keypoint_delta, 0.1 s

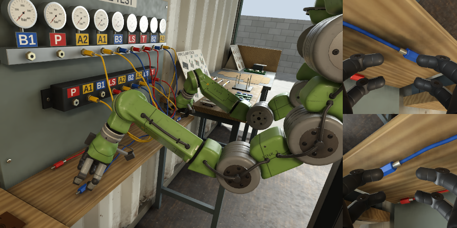R 63 425 1086, -26 88 41, -85 0 -53, 40, tips 18 -28 131, 18 28 131, -18 28 131, -18 -28 131. L -207 424 538, -48 87 -9, 19 0 -98, 41, tips 18 28 130, 18 -28 131, -18 -28 131, -18 28 130. Base. Camera 452, 4 36 93, 100 -10 0

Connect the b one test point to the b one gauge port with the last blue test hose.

R500515497503500503496500498t500500500i500500500m500500500r500500500 L499514501502500494498499503t500500500i500500500m500500500r500500500
